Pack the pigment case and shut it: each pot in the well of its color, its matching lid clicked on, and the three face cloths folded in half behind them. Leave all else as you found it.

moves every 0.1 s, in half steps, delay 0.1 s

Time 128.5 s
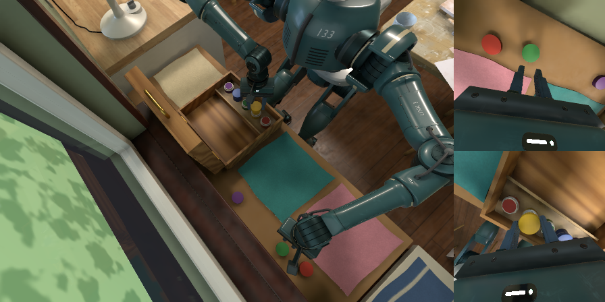C569 R507686362498599486400500510042e459606420 L527694243489598487424500565022e599625285

R501508502
R502518503
R502522503e501504494
R501520502e501502494
R500518500
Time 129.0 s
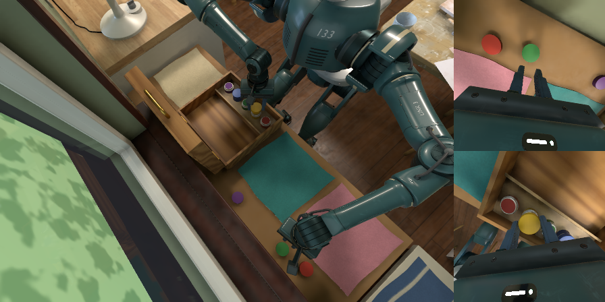C569 R507689362499599486400500510042e459607419 L527694243489598487424500565022e599625285

R500516500
R500512500
R500510500
R500508500
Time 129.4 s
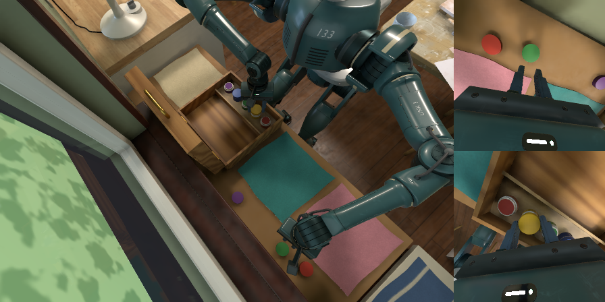C569 R507693362498599486400500510042e459608418 L527694243489598487424500565022e599625285

R500508500
R500508500
R500508500
hold
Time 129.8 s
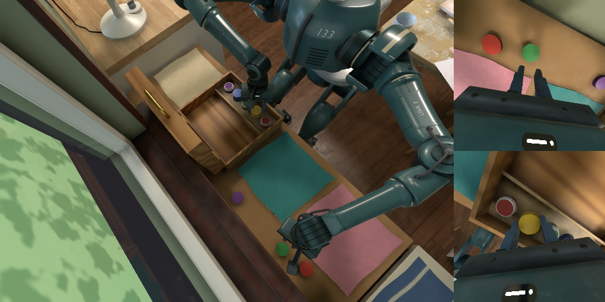C569 R507695362498599486400500510042e459609417 L527694243489598487424500565022e599625285

hold
hold
R500502500
R500504500
R501506502
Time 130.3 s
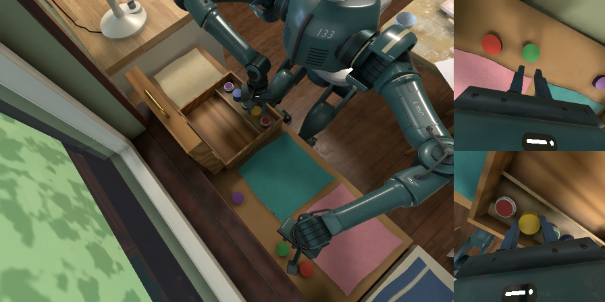C569 R507695362498599486400500510042e459610417 L527694243489598487424500565022e599625285

R501508502
R501510502
R501512502
hold
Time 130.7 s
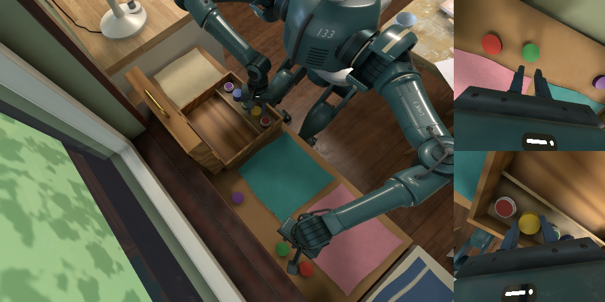C569 R507696362498599486400499510042e459610417 L527694244489598487424500565022e599625285

hold
R501506502
R501502502
R501500502
R500496500
R500492500
R500492500
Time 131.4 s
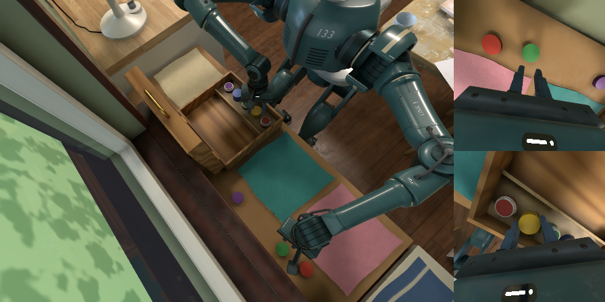C569 R507695362498599486400500510042e459610417 L527694243489598487424500565022e599625285

hold
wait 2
R500502500
R500504500
R500506500
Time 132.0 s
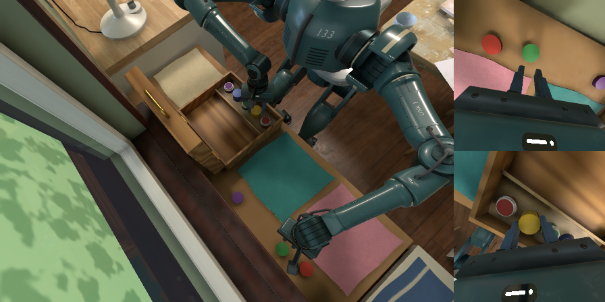C569 R507695362498599486400500510042e459610417 L527694243489598487424500565022e599625285

hold
R500502500
hold
hold
hold
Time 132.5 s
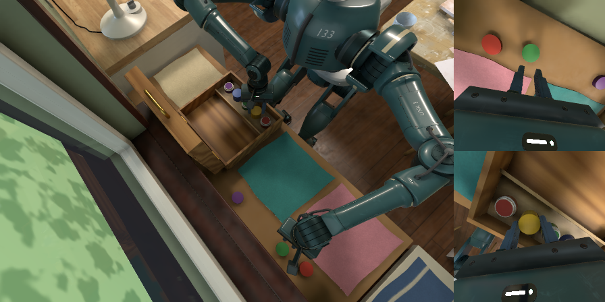C569 R507696362498599486400500510042e459610417 L527694243489598487424500565022e599625285

R500500500500500500510
R500500500500500500505
hold
hold
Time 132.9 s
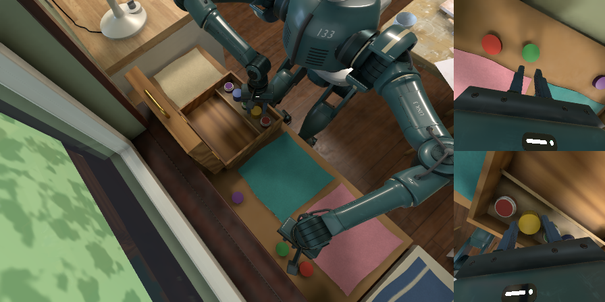C569 R507696362498599486400500510047e459610417 L527694243489598487424500565022e599625285

hold
hold
R500482500
R500462500
R500450500
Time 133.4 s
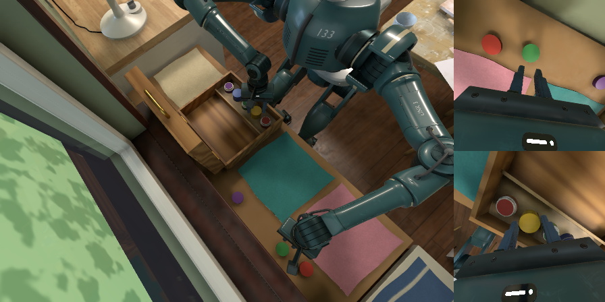C569 R507693362498599486400500510047e459610417 L527694243489598487424500565022e599625285

R497446500e504472522
R491448504e502472529
R484450512500502500500e495478536
R476462521502512499500e491484542
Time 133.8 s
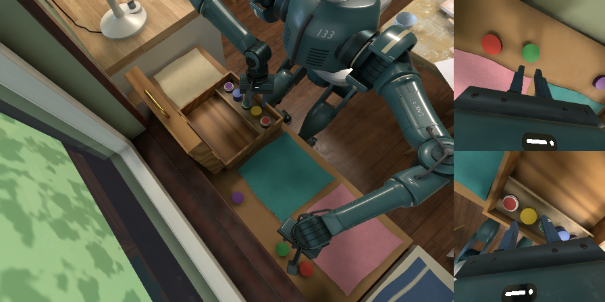C569 R506682363498599486400500510047e460604422 L527694243489598487424500565022e599625285

R466474528503522498500
R452484536503530498500
R441490545503534498500
R437494550503534498500
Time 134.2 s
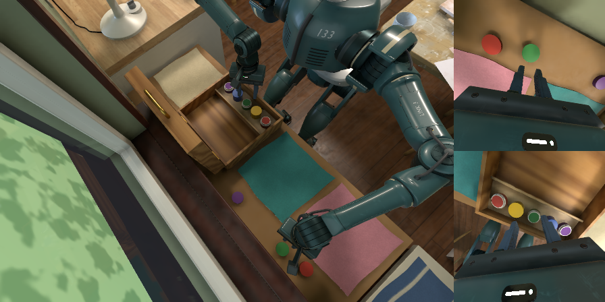C569 R497676370498599488404501527047e457602433 L527694243489598487424500565022e599625285

R437496550503534498500e487504575
R436496551503534498500e492504576
R436494551503534498500
R436496551504534499500
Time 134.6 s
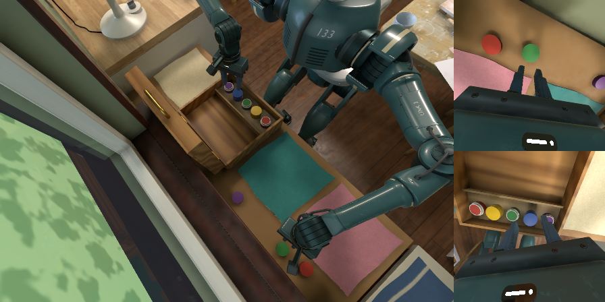C569 R483675381498600490414503551047e454603450 L527694243489598487424500565022e599625285

R437496550504534499500
R437494550504534499500
R436494551503534498500e508518567
R435494550503534498500
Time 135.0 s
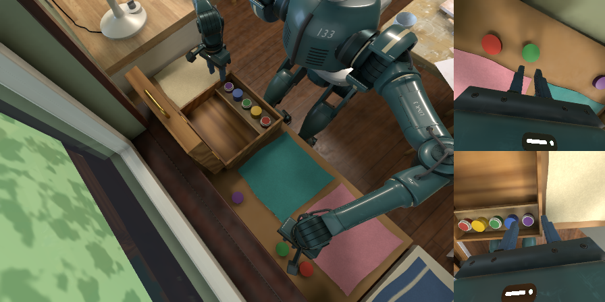C569 R470674392497600494430503571047e454608466 L527694243489598487424500565022e599625285

R437496550504534499500
R437496550504534499500
R437494550503534498500
R437494550503534498500
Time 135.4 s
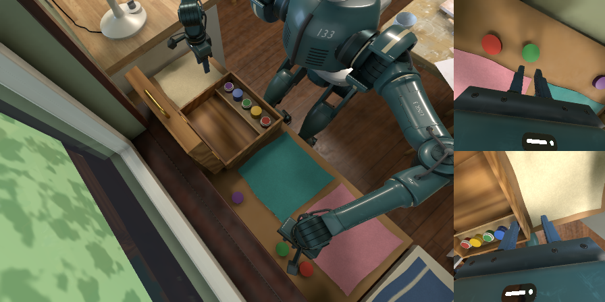C569 R456673404498600496451502587047e456613479 L527694243489598487424500565022e599625285

R437496550504534499500e512516536
R441496548504532499500e512512529
R446494541504528499500e509512526
R457496533502522499500e506510515
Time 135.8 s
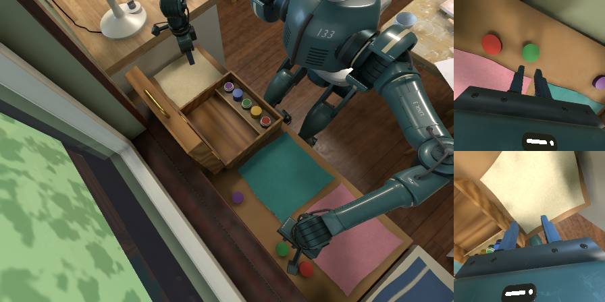C569 R443672414500600499474501596047e459618487 L527694243489598487424500565022e599625285

R471498525502516499500
R484498512
R495500504501502502500
R500500500
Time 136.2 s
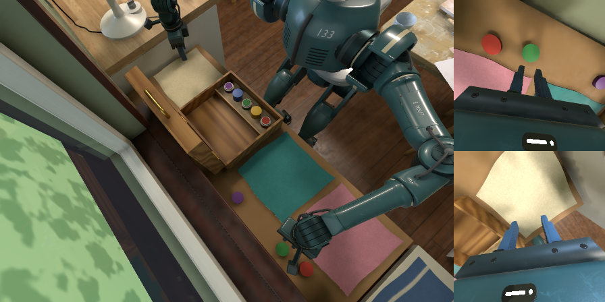C569 R437671419500600500483500599047e460619490 L527694244489598487424500565022e599625285

hold
L500500500500500500536
L496508495
L493514490
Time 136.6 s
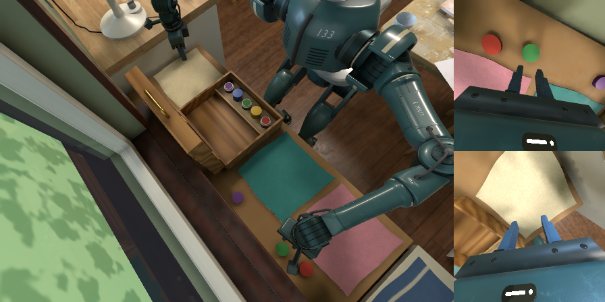C569 R437671419500600500483500599047e460619490 L527694243489598487424500565031e599625285

L492518489
L492518489
L492516489
L492514489
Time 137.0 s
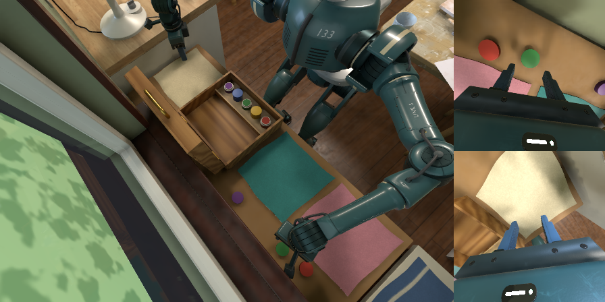C569 R437671419500600500483500599047e460619490 L525698241489598487424500565058e596627285

L495510494
hold
L500500500
hold
L499502498
L498510497
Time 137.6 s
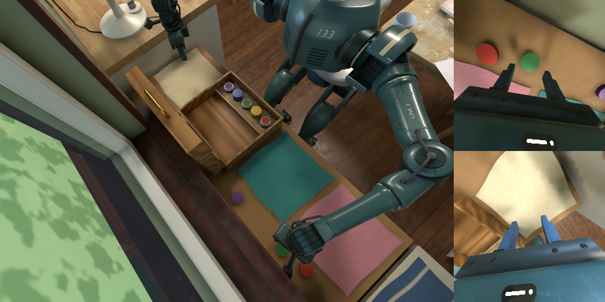C569 R437671419500600500483500599047e460619490 L524699240489598487424500565058e593628285

L495520494
L493524490
L493522490
L494520492
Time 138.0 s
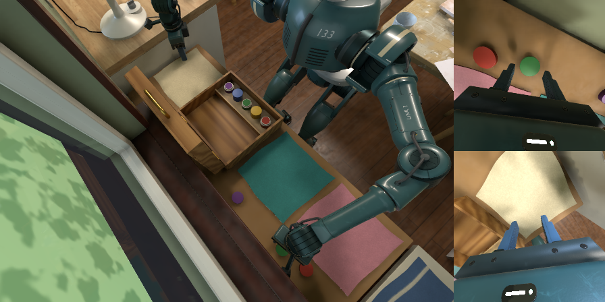C569 R438671419500600500483500599047e460619490 L523703238489598487424500565058e591630285

L495516494
L498510497
hold
hold
